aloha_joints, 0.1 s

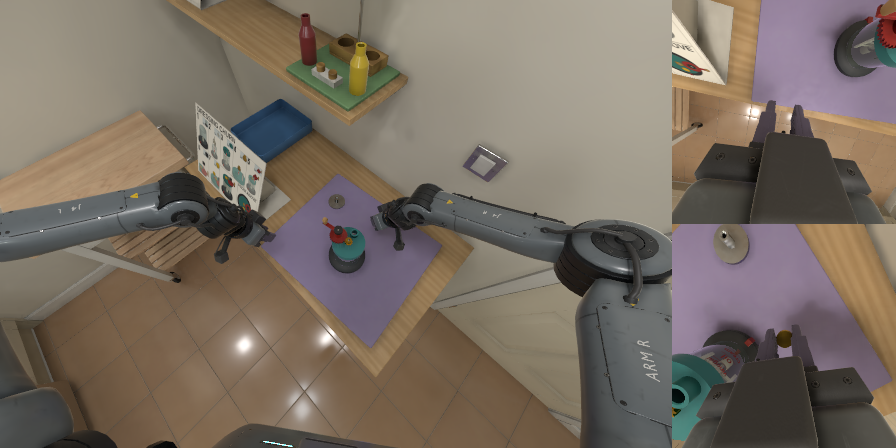R joints 86 24 -117 84 -40 -12 117, 590 -94 972, 34 20 -92, 51 -86 0, 23. L joints 96 60 -112 120 -57 -13 112, 455 247 1065, 26 -18 -95, -55 -83 0, 24. Torso joints 651. Base. Camera 221 8 1683, 43 6 -90, 13 -99 0
[1.668, 1.051, -1.956, 2.091, -0.989, -0.226, 1.950, 0.26, 1.497, 0.423, -2.045, 1.459, -0.704, -0.205, 2.041, 0.24, 0.651, 0.000, 0.000, 0.000]

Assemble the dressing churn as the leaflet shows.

[1.666, 1.051, -1.957, 2.090, -0.988, -0.228, 1.949, 0.26, 1.583, 0.433, -2.000, 1.583, -0.828, -0.247, 2.221, 0.00, 0.652, 0.000, 0.000, 0.000]
